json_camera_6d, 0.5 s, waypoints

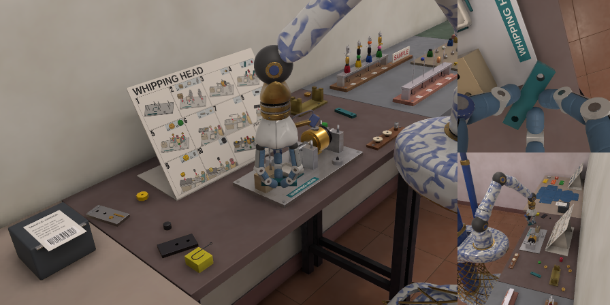R 106 58 1011, 8 89 44, -9 45 -89, 17, tips 0 -24 147, 12 7 145, -10 7 146. Base. Camera 581, -9 -89 -45
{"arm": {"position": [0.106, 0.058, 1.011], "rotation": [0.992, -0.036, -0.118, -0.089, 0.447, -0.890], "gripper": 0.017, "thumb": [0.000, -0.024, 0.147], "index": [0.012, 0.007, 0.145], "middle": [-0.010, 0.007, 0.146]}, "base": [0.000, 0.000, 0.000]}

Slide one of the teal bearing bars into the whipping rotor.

{"arm": {"position": [0.208, -0.002, 1.056], "rotation": [0.934, 0.072, -0.350, -0.344, 0.448, -0.825], "gripper": 0.002, "thumb": [0.000, -0.018, 0.145], "index": [0.010, 0.005, 0.145], "middle": [-0.008, 0.002, 0.144]}, "base": [0.000, 0.000, 0.000]}
